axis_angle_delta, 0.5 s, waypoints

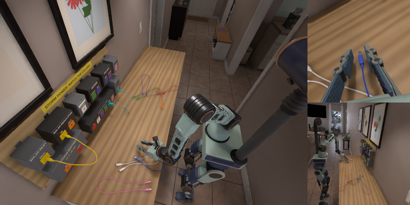R 480 139 66, 73 -37 -58, -43 -90 2, 30. Base. Camera 335 625 992, 13 -69 -71, -97 -25 7

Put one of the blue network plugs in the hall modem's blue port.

position: 0.4 0.0 -4.6; rotation: -0.21 -0.95 0.22 2.9
base: 0.0 0.0 0.0
